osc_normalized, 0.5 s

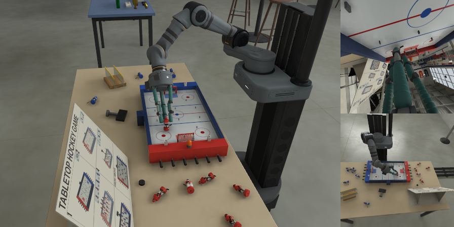R 553 213 77, 0 72 -69, -89 -31 -32, 30. Base. Camera 723 1150 739, -16 -82 -55, -98 19 1

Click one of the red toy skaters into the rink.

[-0.002, 0.000, -0.053, 0.000, 0.000, 0.000, 0.69, 0.000, 0.000, 0.000]
